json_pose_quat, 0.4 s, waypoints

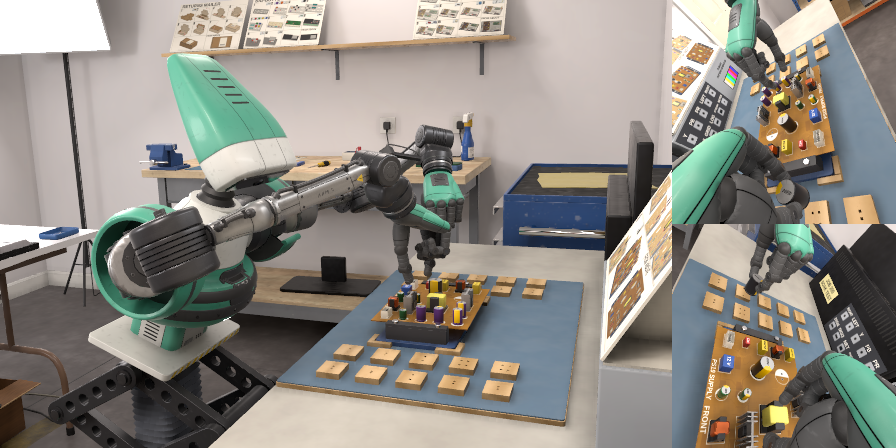R 536 -46 959, 2 4 -100, 45 89 4, 18, tips 15 24 124, 15 71 125, 6 43 73, -10 41 64, -22 40 58. L 509 178 962, 0 -3 -100, -36 93 -3, 9, tips 15 -30 124, 15 -64 126, 7 -45 63, -10 -43 56, -22 -42 51. Base. Camera 834 -1153 1282, -37 91 -20, 93 37 -3
{"right": {"position": [0.536, -0.046, 0.959], "rotation": [0.004, 0.229, 0.973, 0.021], "gripper": 0.018, "thumb": [0.015, 0.024, 0.124], "index": [0.015, 0.071, 0.125], "middle": [0.006, 0.043, 0.073], "ring": [-0.010, 0.041, 0.064], "little": [-0.022, 0.040, 0.058]}, "left": {"position": [0.509, 0.178, 0.962], "rotation": [0.001, 0.185, -0.983, 0.013], "gripper": 0.009, "thumb": [0.015, -0.030, 0.124], "index": [0.015, -0.064, 0.126], "middle": [0.007, -0.045, 0.063], "ring": [-0.010, -0.043, 0.056], "little": [-0.022, -0.042, 0.051]}, "base": [0.000, 0.000, 0.000]}

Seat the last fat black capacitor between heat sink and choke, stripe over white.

{"right": {"position": [0.525, -0.154, 0.960], "rotation": [0.004, 0.344, 0.939, 0.019], "thumb": [0.015, 0.024, 0.125], "middle": [0.006, 0.043, 0.074], "ring": [-0.010, 0.041, 0.065]}, "left": {"position": [0.532, 0.140, 0.963], "rotation": [-0.008, 0.438, -0.899, 0.013], "gripper": 0.000, "thumb": [0.016, -0.043, 0.122], "index": [0.017, -0.052, 0.122]}}
